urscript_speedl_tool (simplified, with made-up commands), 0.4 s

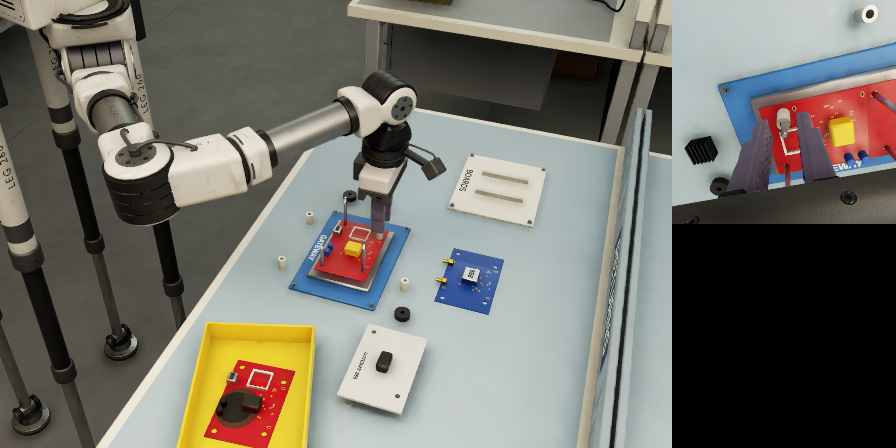R 78 777 959, 0 100 0, -34 0 -94, 22. Base. Camera 837, 0 63 77, 100 -1 0

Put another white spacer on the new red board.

speedl(in_tool([0.070, 0.084, -0.024, 0.00, 0.00, 0.00]), a=5)
rq_move(203)
set_base([0.000, 0.000, 0.000])
